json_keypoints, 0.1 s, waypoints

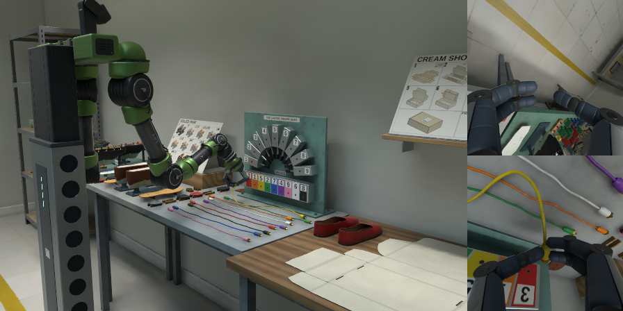R 659 -117 77, 26 17 -95, -55 83 0, 4, tips 0 -10 126, 12 10 131, -12 11 131. L 142 703 141, -13 45 -88, -45 76 46, 23, tips 0 20 130, 12 -19 130, -12 -19 130. Base. Camera -634 -1623 564, 64 75 -17, 76 -65 -1
{"right": {"points": [628.1, -137.5, 190.8, 665.4, -126.9, 76.7, 652.4, -107.3, 76.7], "thumb": [0.0, -9.7, 125.7], "index": [11.5, 10.4, 130.7], "middle": [-11.5, 11.4, 131.1]}, "left": {"points": [158.4, 648.8, 246.5, 132.6, 719.3, 150.4, 151.9, 686.8, 130.8], "thumb": [0.0, 20.4, 129.6], "index": [11.5, -19.3, 130.2], "middle": [-11.5, -19.3, 130.2]}, "base": [0.0, 0.0, 0.000]}

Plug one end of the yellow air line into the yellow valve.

{"right": {"points": [637.4, -187.7, 204.8, 664.1, -172.8, 88.3, 657.6, -154.1, 90.9], "thumb": [0.0, 5.7, 115.1], "index": [11.5, -4.8, 120.4], "middle": [-11.5, -5.7, 120.2]}, "left": {"points": [157.7, 650.1, 247.5, 132.2, 719.6, 150.6, 151.9, 686.6, 131.3], "thumb": [0.0, 20.6, 129.6], "index": [11.5, -19.5, 130.4], "middle": [-11.5, -19.5, 130.4]}, "base": [-0.5, -0.4, 0.000]}
